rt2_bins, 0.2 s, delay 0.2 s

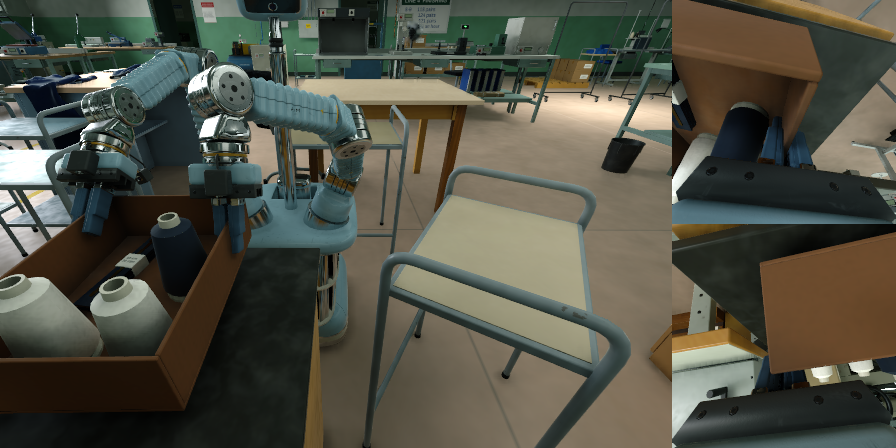R 619 -217 97, 75 2 -66, -2 100 0, 9. L 642 18 81, 39 1 -92, -2 100 0, 9. Camera 1024 185 359, -85 -1 -53, -1 100 0

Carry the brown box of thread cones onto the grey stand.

0 128 131 129 128 128 130 255 125 132 129 128 129 130 255
